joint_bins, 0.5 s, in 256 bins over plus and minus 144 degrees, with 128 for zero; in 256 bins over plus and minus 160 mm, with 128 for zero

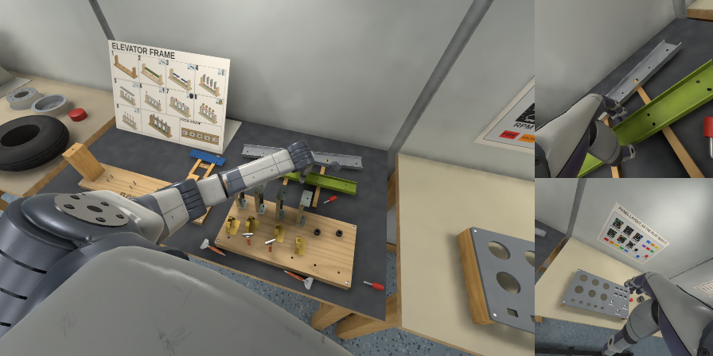R joints 118 89 -68 107 -86 103 -161, 392 -470 556, 0 0 -100, 100 0 0, 96, tips 15 -12 123, 21 106 124, 4 106 125, -13 107 122, -28 104 102. L joints 31 27 -40 83 11 -68 52, 627 228 39, 0 0 -100, -96 -27 0, 40, tips 15 -19 124, 24 -73 125, 6 -74 125, -10 -40 58, -21 -40 53. Torso joints 854. Base. Camera 113 42 698, 51 34 -79, 56 -83 0

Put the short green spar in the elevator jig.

128 128 128 128 128 128 128 255 128 128 128 128 128 128 128 128 128 128 128 128 128 128 128 124 138 133 141 135 123 126 67 128 128 128 128 128 128 128 128 128 128 128 128 128 127 127 128 128 128 128
